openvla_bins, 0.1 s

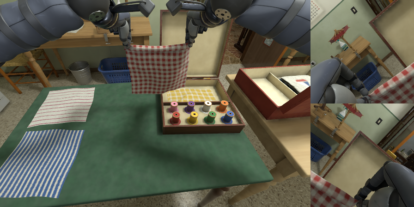R 112 -207 479, -2 42 91, -8 -90 42, 0, tips 9 41 125, 18 49 125, 6 45 63, -10 43 56, -22 42 51. L -92 -200 473, 2 42 91, -7 90 -42, 0, tips 15 -39 123, 17 -53 124, 7 -45 63, -10 -43 56, -22 -42 51. Base. Head 2 45. Camera 1320, 0 -71 -71

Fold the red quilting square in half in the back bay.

140 126 131 128 128 128 0 128 128 128 128 128 128 128 128 128 128 128 128 128 128 128 140 125 131 128 128 129 0 128 128 128 128 128 128 128 128 128 128 128 128 128 128 128 128 128 128 128 128
